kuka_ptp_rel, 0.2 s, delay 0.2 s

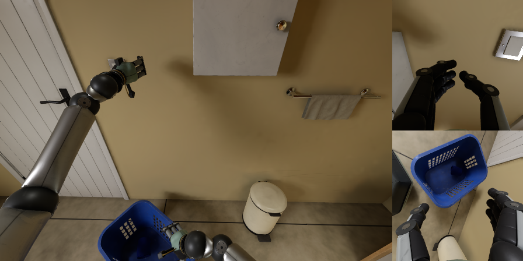R joints 10 13 -51 97 -31 -58 56, 416 103 625, 29 42 -86, 79 40 46, 116, tips 0 -68 145, 23 66 147, 0 66 147, -23 66 147. L joints 56 30 -22 85 -18 -33 -41, 857 269 1245, 99 -14 7, 14 99 -4, 6, tips 0 12 145, 23 -11 147, 0 -11 147, -23 -11 147. Torso joints 666. Camera 143 3 1410, 82 2 -58, 2 -100 0

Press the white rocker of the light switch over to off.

R: GRIP(116.1)
L: PTP_REL {A1 1.59, A2 0.91, A3 0.26, A4 -5.96, A5 1.46, A6 1.88, A7 -1.11}
L: GRIP(6.4)
